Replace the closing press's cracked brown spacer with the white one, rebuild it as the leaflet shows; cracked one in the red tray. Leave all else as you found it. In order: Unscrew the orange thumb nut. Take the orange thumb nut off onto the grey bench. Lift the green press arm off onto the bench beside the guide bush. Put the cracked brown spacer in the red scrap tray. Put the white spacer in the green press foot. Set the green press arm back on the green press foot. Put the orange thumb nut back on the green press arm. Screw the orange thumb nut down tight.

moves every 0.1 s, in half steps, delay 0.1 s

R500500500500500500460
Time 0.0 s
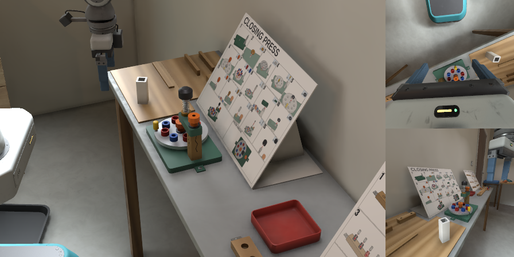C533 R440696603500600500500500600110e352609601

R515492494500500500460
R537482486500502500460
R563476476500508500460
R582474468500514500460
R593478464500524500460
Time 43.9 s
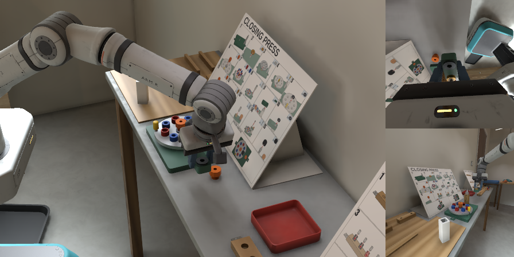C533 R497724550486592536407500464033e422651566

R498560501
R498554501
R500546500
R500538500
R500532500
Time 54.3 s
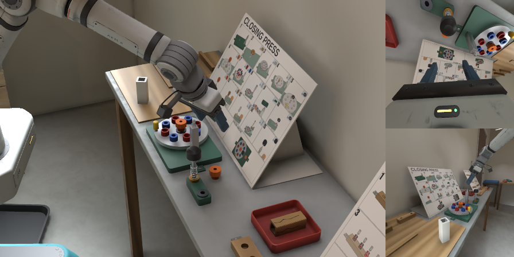C533 R504709574531589533426501568062e403628581

R440496600489476511500
R440498600487476511500
R442500600487476509500
R441500598487476509500
R441500598487478509500
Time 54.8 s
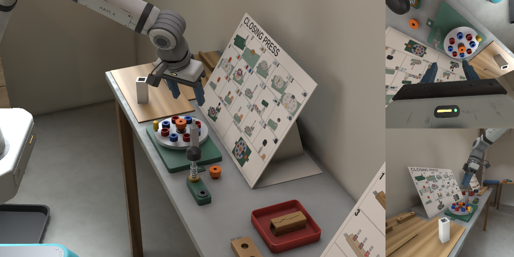C533 R489708599517595527414501551062e394621593

R441500598486478508500
R441502598486478508500
R441502598486476508500
R441504598485476506500
R443506597487478505500
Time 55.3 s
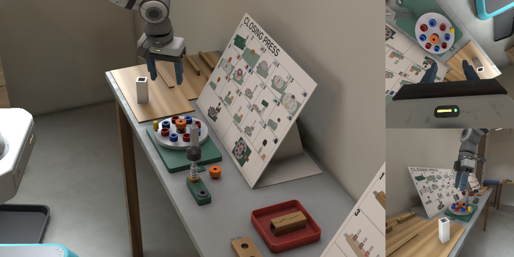C533 R476709621507598518406500535062e386617604

R443506597486478503500
R442512595484478504500
R444514594484478504500
R451524583486480503500
R460536569490482502500
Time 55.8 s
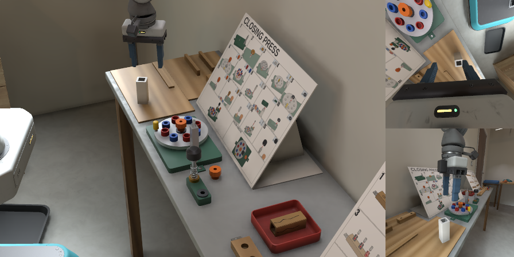C533 R460711648501600504401501514062e381615613

R476542544494490502500
R488538520
R497524503
hold
hold
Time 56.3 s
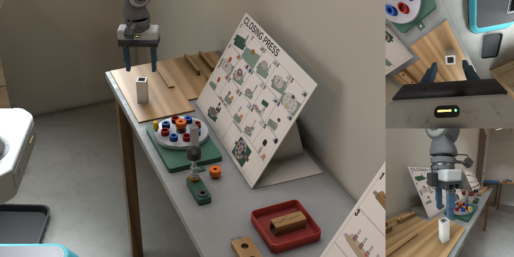C533 R455720656500600500400500508062e383617618

R500498500500498500500
hold
hold
hold
R498522501500502500500
R499542503
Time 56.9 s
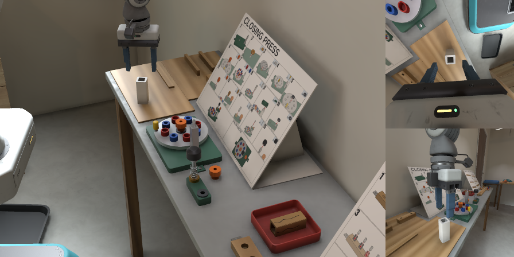C533 R455720656500600500400500507062e383617618

R499554503500502500500
R500550500
R497544499
R500532500
R500518500
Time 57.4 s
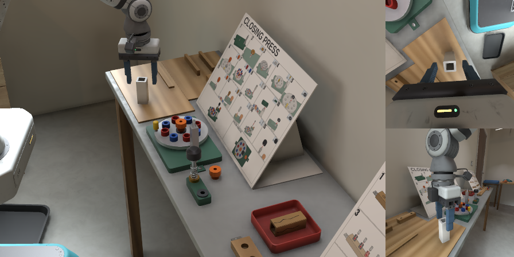C533 R455731656500600500400500508062e388619621

R500506500
hold
R500498500500500500460
R500500500500500500460
R500500500500500500460
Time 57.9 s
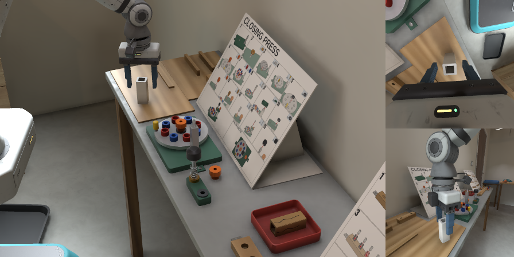C533 R455734656500600500400500508061e389620621

R500500500500500500460
R500498500500500500460
R500498500500500500462
hold
hold
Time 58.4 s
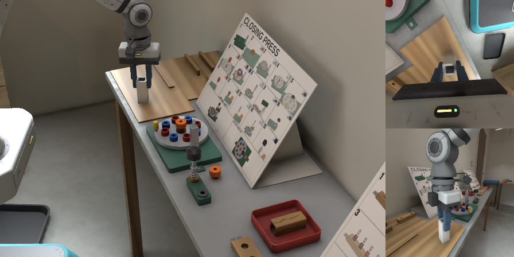C533 R455734656500600500400500508030e389620622

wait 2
R499470498
R503438492
R515414473
R527414449
R536416432
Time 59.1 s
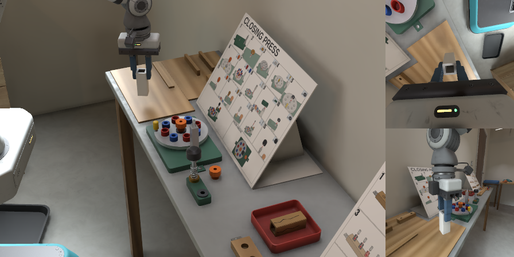C533 R456723654500600500400500508029e384618618

R538418427
R541424424500498500500
R544432419500494500500
R547444411498490501500
R549456406497486499500
